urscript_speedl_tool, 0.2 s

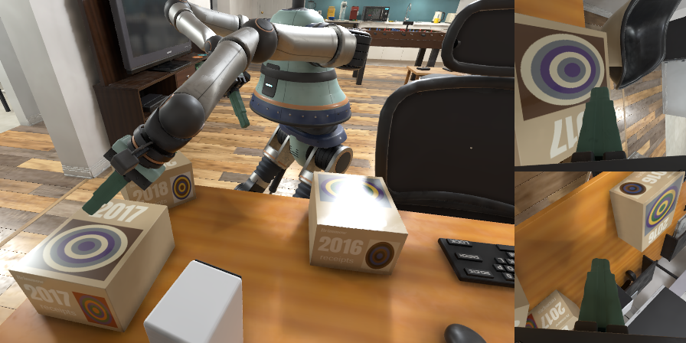R -30 272 691, 35 71 -60, 63 -66 -41, 0. L -279 302 370, -73 67 -14, -68 -72 12, 0. Camera 1203, 1 52 85, 100 -2 0

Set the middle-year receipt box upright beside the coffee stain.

speedl(in_tool([0.001, -0.002, -0.002, 0.00, 0.00, 0.00]), a=5) # right
rq_move(254) # right
speedl(in_tool([-0.003, 0.006, 0.008, 0.00, 0.00, 0.00]), a=5) # left
rq_move(253) # left
